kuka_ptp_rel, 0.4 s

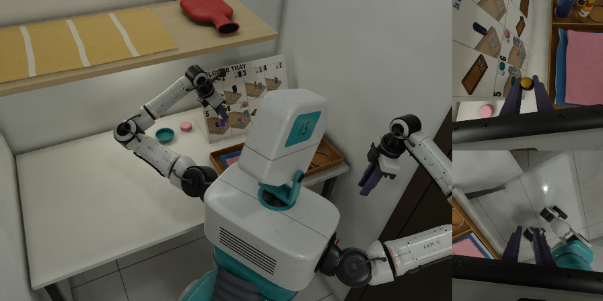R joints 121 46 -89 106 -55 100 -53, 371 -166 197, -7 13 -99, -88 -47 0, 25. L joints 139 90 -112 110 -83 87 5, 444 435 157, 46 -13 -88, -29 -96 0, 24. Torso joints 219. Base. Camera -535 -232 1085, 61 40 -69, 57 -82 3

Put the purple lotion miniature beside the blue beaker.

L: PTP_REL {A1 -6.86, A2 -14.82, A3 0.00, A4 -1.78, A5 2.53, A6 -10.20, A7 7.71}
L: GRIP(0.0)
